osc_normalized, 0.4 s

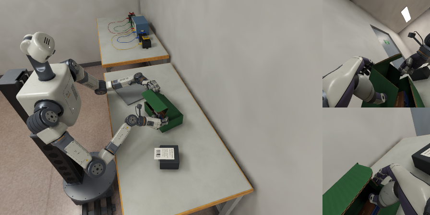R 645 -13 922, 63 68 -38, 73 -68 0, 30, tips 15 24 124, 24 69 125, 7 69 126, -10 40 66, -22 39 60. L 595 189 963, 38 -79 -48, -31 38 -87, 71, tips 15 -5 125, 21 -92 125, 4 -90 126, -13 -87 121, -27 -89 109. Base. Camera 538 -845 1807, 8 72 -69, 99 -11 0

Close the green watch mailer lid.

[-0.016, -0.026, 0.006, 0.000, 0.000, 0.000, 0.38, 0.000, 0.000, 0.000, 0.000, 0.000, 0.000, 0.000, 0.000, 0.000, 0.000, 0.000, 0.000, 0.000, 0.000, 0.000, 0.000, 0.000, 0.000, 0.000, 0.000, 0.000, -0.42, -0.010, 0.013, -0.001, -0.002, -0.009, 0.004, 0.000, 0.011, 0.000, 0.000, 0.011, 0.000, 0.000, 0.012, -0.001, 0.000, 0.000, 0.000]
